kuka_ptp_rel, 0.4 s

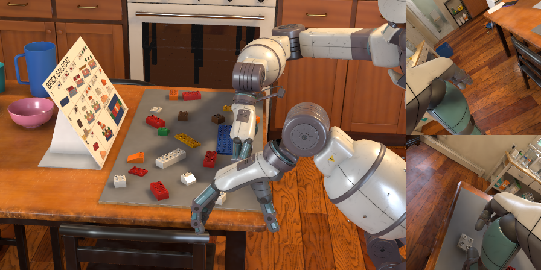R joints 109 44 -79 121 81 -58 -3, 601 18 40, 0 0 -100, 21 98 0, 24, tips 24 27 133, 25 89 135, 8 54 93. L joints 44 71 25 110 72 -90 11, 621 594 229, 0 0 -100, -100 0 0, 119, tips 21 13 152, 30 -130 154, 6 -130 154. Torso joints 283. Base. Camera 632 1672 969, 5 -89 -45, -100 -6 1

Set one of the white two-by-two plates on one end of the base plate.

R: PTP_REL {A1 -2.56, A2 -0.12, A3 -1.09, A4 -0.14, A5 -3.04, A6 1.54, A7 -0.06}
R: GRIP(23.6)
L: PTP_REL {A1 -0.04, A2 -0.04, A3 0.08, A4 0.01, A5 -0.01, A6 -0.03, A7 -0.03}
